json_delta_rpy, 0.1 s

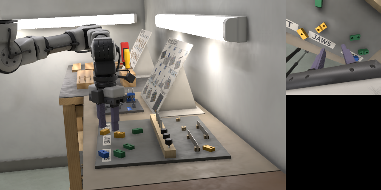R 556 -138 67, 0 0 -100, 62 -78 0, 46. Base. Camera 511 -1314 404, 12 97 -21, 99 -14 -5

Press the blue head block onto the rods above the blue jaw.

{"arm": {"position": {"x": -5.4, "y": -21.5, "z": -2.5}, "rotation": {"roll": 0.2, "pitch": 0.0, "yaw": -2.3}}}
